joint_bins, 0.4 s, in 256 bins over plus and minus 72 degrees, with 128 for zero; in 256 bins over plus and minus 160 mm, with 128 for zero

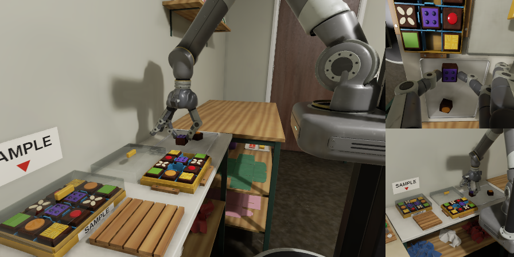R joints 24 29 17 117 -24 40 -9, 538 -81 82, 3 0 -100, 100 0 3, 35, tips 0 -30 175, 30 108 170, 0 28 178, -30 105 171. Torso joints 706. Camera 241 657 336, 31 -91 -28, -95 -32 0

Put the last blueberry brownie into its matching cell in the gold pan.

112 120 131 138 128 125 150 34 128 128 128 128 128 128 128 128 128 128 128 128 128
